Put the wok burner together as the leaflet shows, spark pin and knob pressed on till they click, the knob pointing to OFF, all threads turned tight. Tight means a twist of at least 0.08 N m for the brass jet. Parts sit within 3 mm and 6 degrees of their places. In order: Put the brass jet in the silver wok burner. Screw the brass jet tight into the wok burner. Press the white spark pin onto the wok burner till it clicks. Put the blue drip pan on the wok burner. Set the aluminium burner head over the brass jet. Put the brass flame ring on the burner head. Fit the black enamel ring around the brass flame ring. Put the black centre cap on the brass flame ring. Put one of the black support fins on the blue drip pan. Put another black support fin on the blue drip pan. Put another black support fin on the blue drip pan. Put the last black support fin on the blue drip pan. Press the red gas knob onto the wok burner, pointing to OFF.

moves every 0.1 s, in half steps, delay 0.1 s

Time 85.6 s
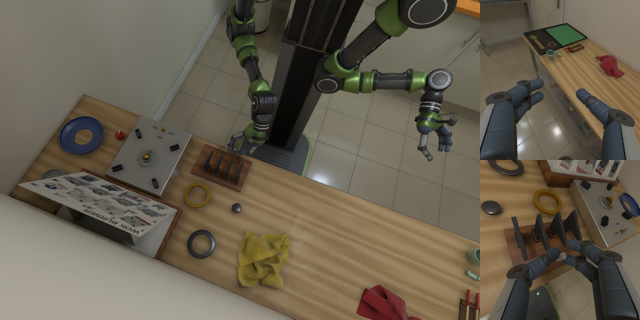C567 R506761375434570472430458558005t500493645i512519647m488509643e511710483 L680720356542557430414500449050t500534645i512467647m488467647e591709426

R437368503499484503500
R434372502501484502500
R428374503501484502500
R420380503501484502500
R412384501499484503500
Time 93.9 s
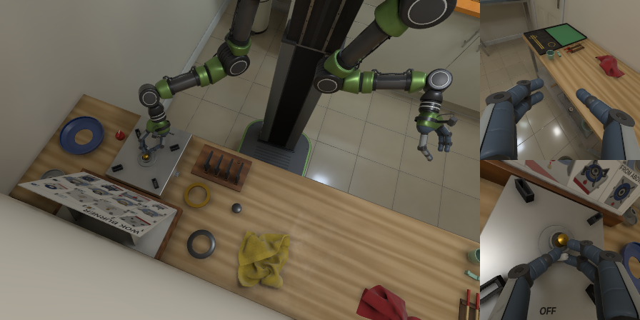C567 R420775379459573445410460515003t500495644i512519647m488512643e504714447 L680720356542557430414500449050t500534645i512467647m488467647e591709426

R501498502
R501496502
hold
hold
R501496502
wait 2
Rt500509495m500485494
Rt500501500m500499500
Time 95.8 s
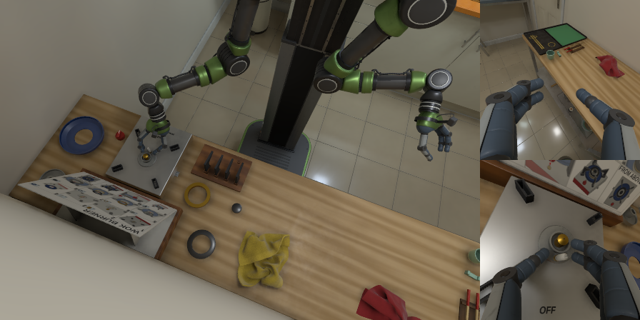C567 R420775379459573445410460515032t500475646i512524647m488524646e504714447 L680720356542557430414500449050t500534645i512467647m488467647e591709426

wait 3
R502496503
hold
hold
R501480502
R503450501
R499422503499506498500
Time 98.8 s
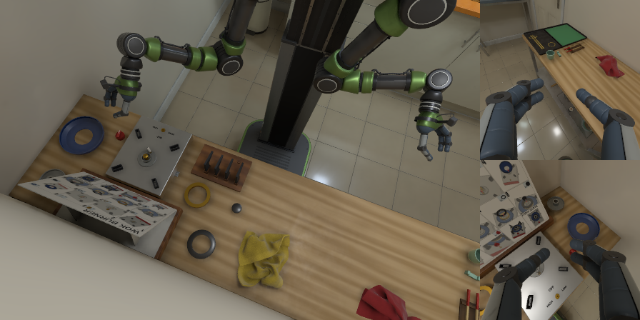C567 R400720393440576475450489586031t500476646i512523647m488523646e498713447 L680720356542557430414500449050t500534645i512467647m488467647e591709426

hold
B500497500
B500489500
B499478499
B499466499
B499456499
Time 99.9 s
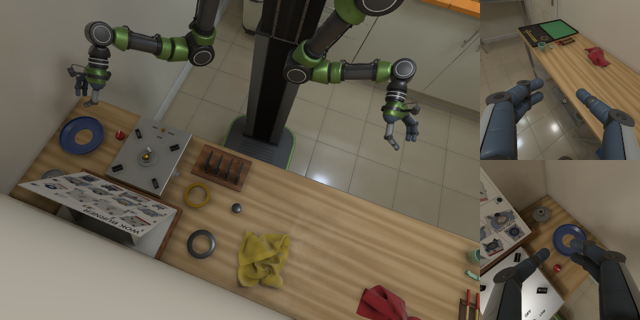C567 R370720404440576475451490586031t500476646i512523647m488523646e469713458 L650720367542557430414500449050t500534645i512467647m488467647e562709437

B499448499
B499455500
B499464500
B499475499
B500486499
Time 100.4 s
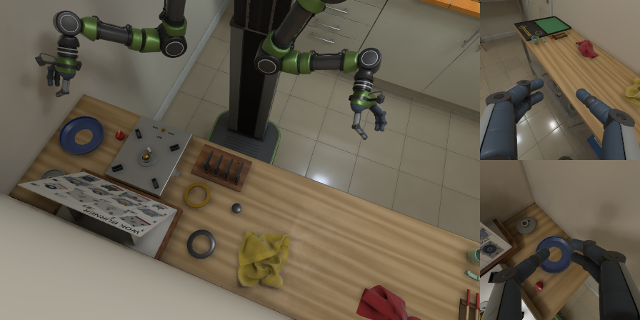C567 R345720414440576475451490586031t500476646i512523647m488523646e445713467 L625720376542557430414501449050t500534645i512467647m488467647e538709446

hold
hold
hold
hold
hold
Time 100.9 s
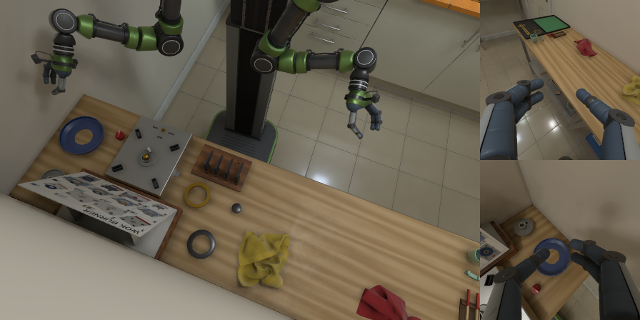C567 R344719415440576475451489586031t500476646i512523647m488523646e442713469 L623721376542558430414500449050t500534645i512467647m488467647e535710447

hold
hold
hold
hold
hold
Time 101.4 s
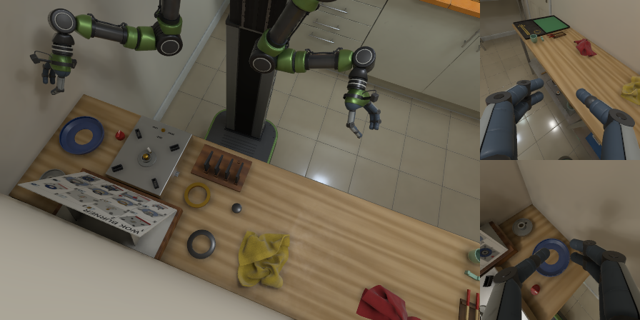C567 R342720415440576475451490587031t500476646i512523647m488523646e441713469 L622720377542557430414500449050t500534645i512467647m488467647e534709448

R503500501 L503502501
R501506502e500508500 L501508502e500508500
R501516502e500518500 L501518502e500518500
R502528503e500532500 L501530502e500532500
R504540502e500542500 L502540503e500544500
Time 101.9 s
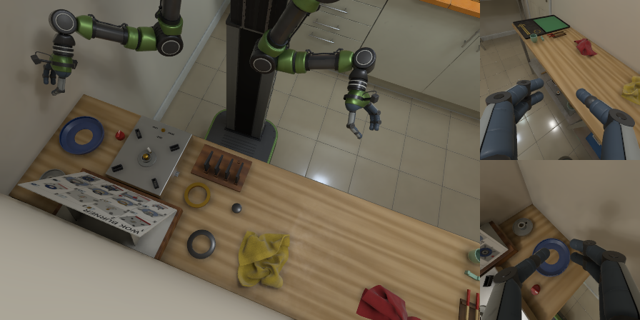C567 R343721415440576475451490587031t500476646i512523647m488523646e441714469 L622722376542557430414500449050t500534645i512467647m488467647e534710448

R504550502e500552500 L504552502e500552500
R503560501e503556501 L504562502e498556501
R501568502e505558501 L503570501e497556502
R501566502e503558501 L501566502e497556502
R501560502e503558501 L501562502e498556501
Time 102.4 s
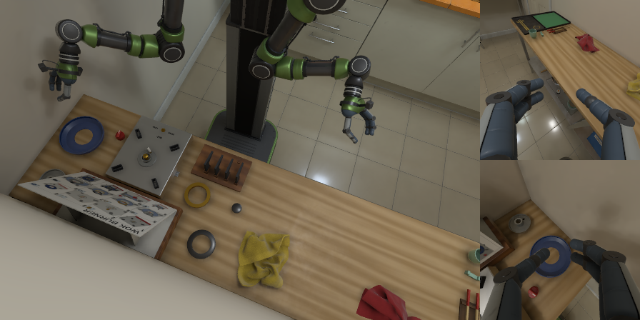C567 R343731415440576475451490587031t500476646i512523647m488523646e442723469 L622732377542557430414500449050t500534645i512467647m488467647e534720448

R501556502e500558500 L501558502e500556500
R503556501e500558500 L501558502e500558500
R503556501e500558500 L503558501e500558500
R503554501e500558500 L503556501e500558500
R502552503e500556500 L503554501e502558499
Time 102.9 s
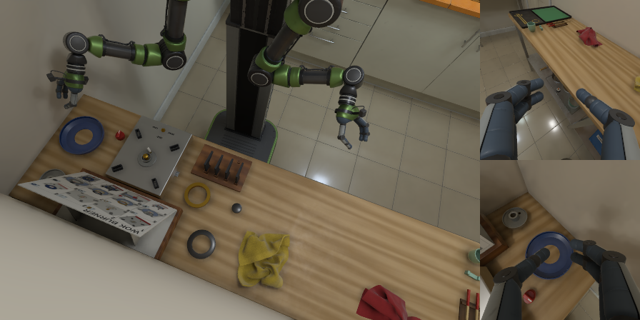C567 R343743415440576475451490587031t500476646i512523647m488523646e442735469 L622744376542557430414500449050t500534645i512467647m488467647e534731448

R502554503e500556500 L502556503e500556500
R501554502e500556500 L502556503e500556500
R503554501e500556500 L502554503e500556500
R503554501e500556500 L501556502e500556500
R503552501e500556500 L503556501e500556500
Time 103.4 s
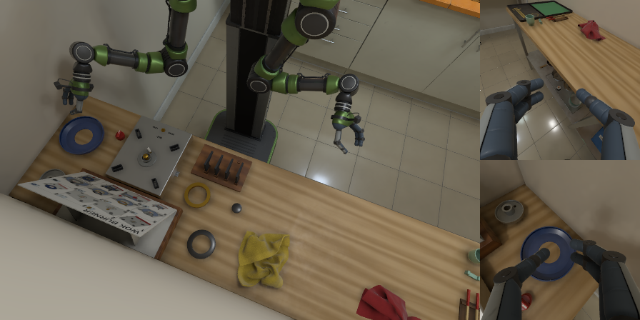C567 R343754415440576475451490587031t500476646i512523647m488523646e442746469 L622755377542557430414500449050t500534645i512467647m488467647e534742448

R501552502e500556500 L503554501e500556500
R501552502e500556500 L503556501e500556500
R501554502e500556500 L501556502e500556500
R503556501e500556500 L501556502e500556500
R503554501e500556500 L501556502e500556500
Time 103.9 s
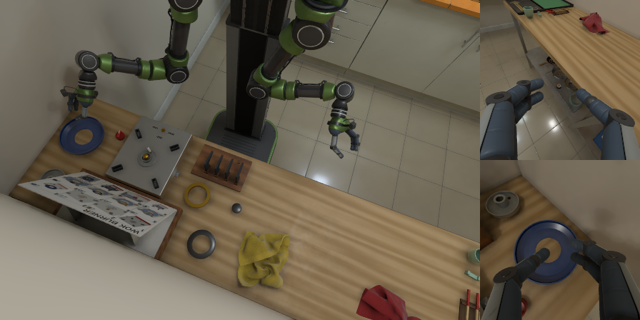C567 R343765415440576475451490587031t500476646i512523647m488523646e442757469 L622766377542557430414500449050t500534645i512467647m488467647e534753448

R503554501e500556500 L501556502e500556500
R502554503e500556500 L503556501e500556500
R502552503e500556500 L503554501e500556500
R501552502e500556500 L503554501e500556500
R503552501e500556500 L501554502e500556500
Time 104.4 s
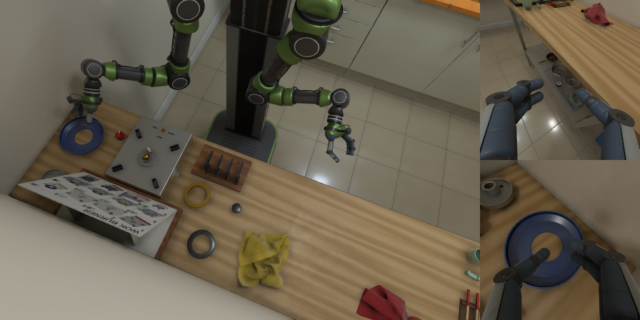C567 R343776415440576475451490587031t500476646i512523647m488523646e442768469 L622777376542557430414500449050t500534645i512467647m488467647e534764448

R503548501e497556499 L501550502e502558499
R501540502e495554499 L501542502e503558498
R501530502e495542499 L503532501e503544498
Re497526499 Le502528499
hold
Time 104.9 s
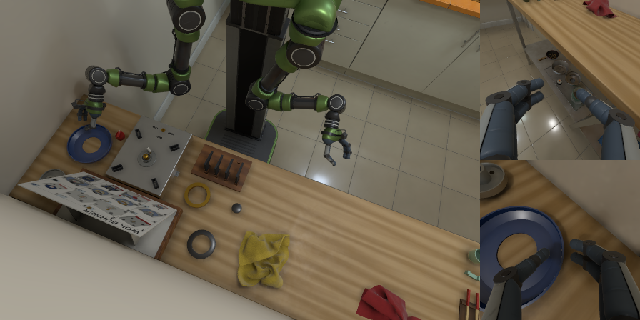C567 R343786415440576475451490587031t500476646i512523647m488523646e441778469 L622786377542557430414500449050t500534645i512467647m488467647e534775448

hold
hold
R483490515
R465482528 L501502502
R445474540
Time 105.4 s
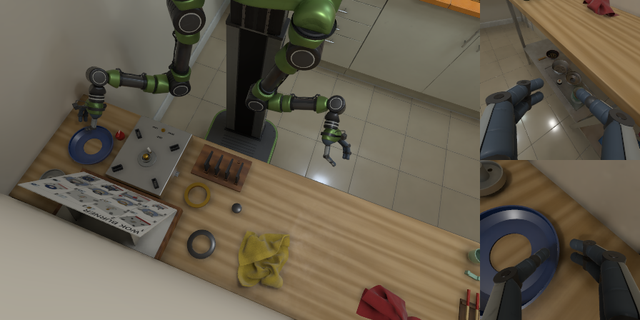C567 R343786416440576475451490587031t500476646i512523647m488523646e441780469 L622787376542557430414500449050t500534645i512467647m488467647e534776448

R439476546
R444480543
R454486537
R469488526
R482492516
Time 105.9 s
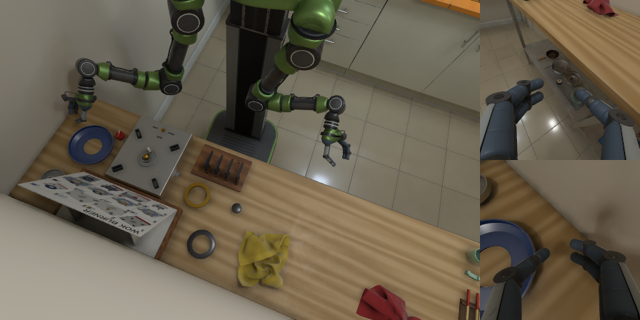C567 R332782423440576475451490587031t500476646i512523647m488523646e432777469 L622787377542557430414500449050t500534645i512467647m488467647e534776448

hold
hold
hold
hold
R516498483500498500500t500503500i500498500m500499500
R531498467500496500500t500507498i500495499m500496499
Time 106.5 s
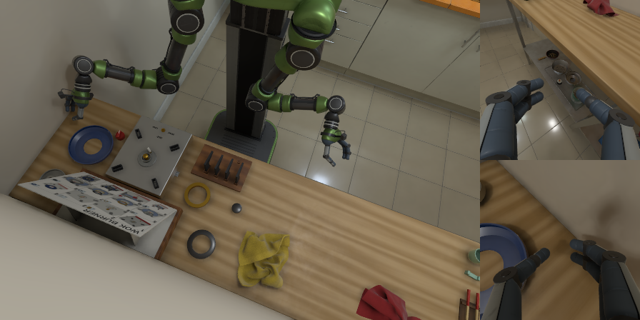C567 R329782425440576475451490587031t500476646i512523647m488523646e429776469 L622787376542557430414500449050t500534645i512467647m488467647e534776448

R545498452500494500500t500503499i500498499m500498500
R551498446500492500500t500499500i500501500m500500501
R546496449500492500500i500502501m500501501
R536496459500494500500
R526498473500496500500
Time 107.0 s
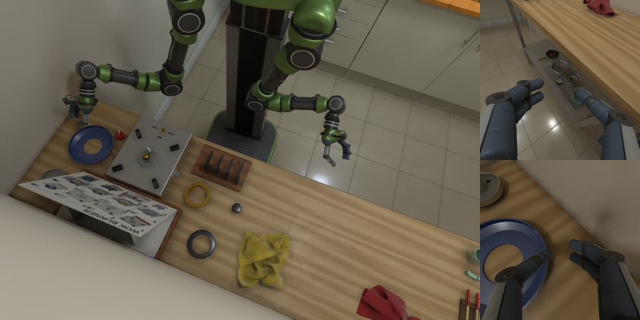C567 R336782416441576473448490585027t500478645i512522646m488522647e433777467 L622787376542557430414500449050t500534645i512467647m488467647e534776448

R517498485
R509498492500498500500
hold
hold
R503498501
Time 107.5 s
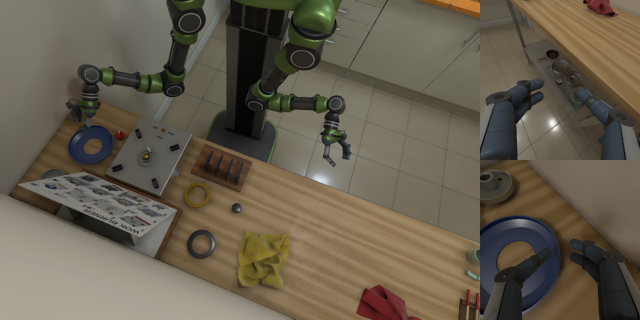C567 R340781413442576472446489584028t500477645i512522647m488522647e435778467 L622787376542557430414500449050t500534645i512467647m488467647e534776448

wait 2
R499512498
R494526494
R490540492
R488544491
R489540493
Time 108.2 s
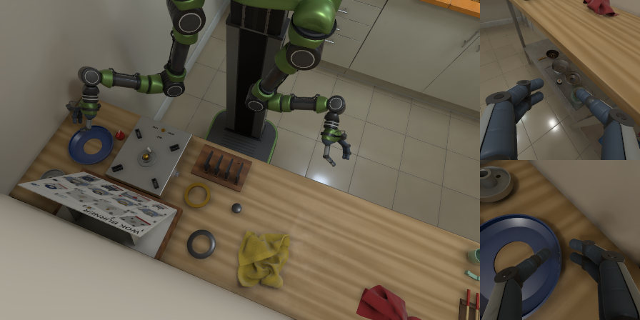C567 R339785412442576472446489583028t500477645i512522647m488522647e435778467 L622787376542557430414500449050t500534645i512467647m488467647e534776448

R491530496
R495520499
R497510499
hold
hold
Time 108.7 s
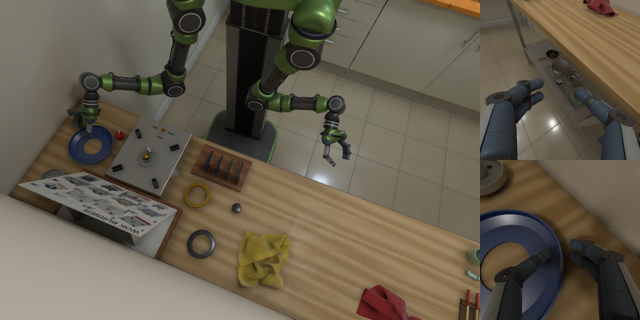C567 R337791411442576472446489583028t500477645i512522647m488522647e435778467 L622787376542557430414500449050t500534645i512467647m488467647e534776448

hold
Rt500504500i500495500m500495500
Ri500494500m500494500
Rt500505500i500494500
Rt500505500i500494499m500494499
Rt500505500i500494499m500494499
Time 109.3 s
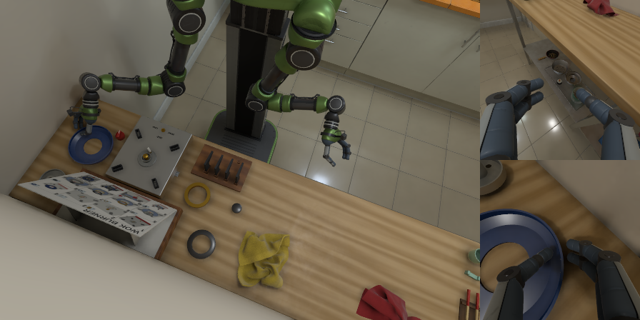C567 R337791410442576472446489583020t500481645i512518647m488517647e435778467 L622787376542557430414500449050t500534645i512467647m488467647e534776448

Rt500505500i500494500m500495500
Rt500505500i500495500m500495500
Rt500505500i500495500m500496500
Rt500505500i500495500m500495500
Rt500505500i500495500m500495500
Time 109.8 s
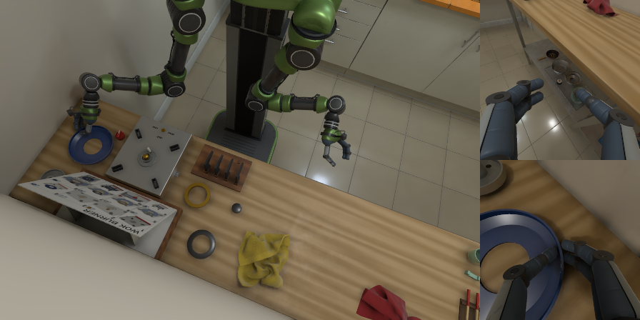C567 R337791410442576472446489583005t500488645i512510647m488511647e435778467 L622787376542557430414500449050t500534645i512467647m488467647e534776448

Rt500505500i500495500m500501500
Rt500506497i500495498m500495498
Rt500520488i500485492m500483491
R501500502t500531477i500475484m500472483
R503494501t500525484i500481489m500476487
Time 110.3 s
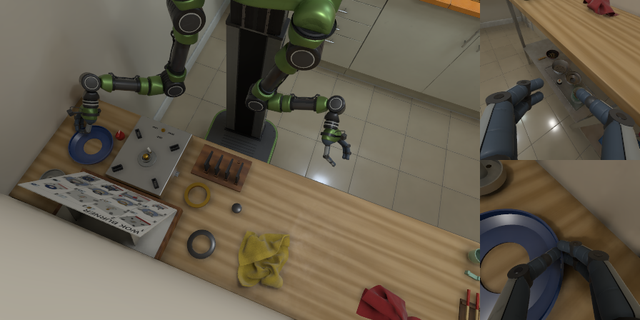C567 R337791410442576472446489583000t500494644i512503645m488509646e435778467 L622787376542557430414500449050t500534645i512467647m488467647e534776448

R505466501500498500500t500526482i500481489m500474486
R511434498498496501500t500529480i500478487m500472484
R532404490498490501500t500531476i500476485m500469481
R558390479498486501500
R583390471498480501500
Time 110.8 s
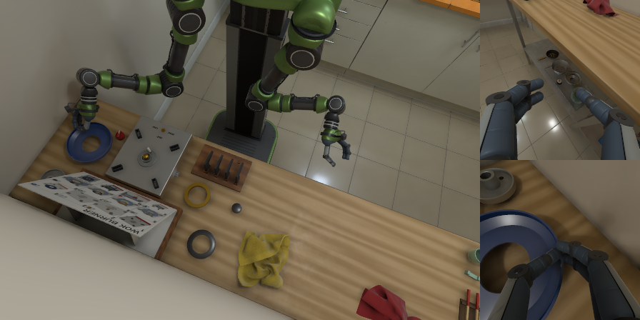C567 R339782409442576470444489582000t500495643i512503645m488508646e434777466 L622787376542557430414500449050t500534645i512467647m488467647e534776448

R598396464497478502500
R609408460497476502500
R618420455497476502500
R625434452498476501500
R631444449498476501500
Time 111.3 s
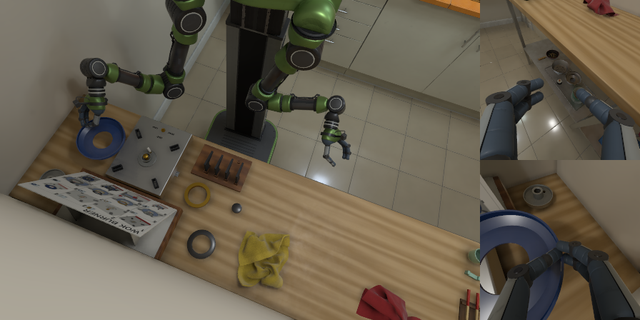C567 R358763402446574461432489573000t500495643i512503645m488508646e434777463 L622787376542557430414500449050t500534645i512467647m488467647e534776448

R633458450497474502500
R635470449496474500500
R637488448496474500500
R632508448497476499500
R606540459497480499500
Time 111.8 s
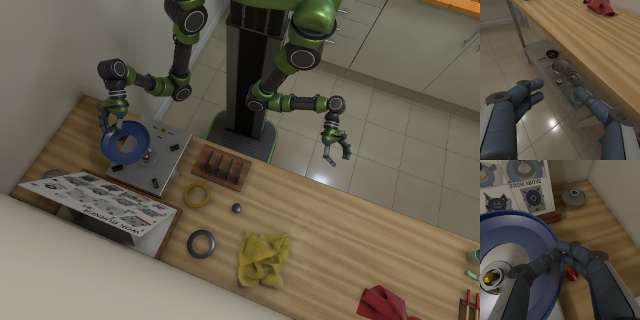C567 R384757391452573451421489561000t500495643i512503645m488508646e441779462 L622787376542557430414500449050t500534645i512467647m488467647e534776448

R576568471497486499500
R543578486
R520572495
R507552500
R503534501t500530478m500469480
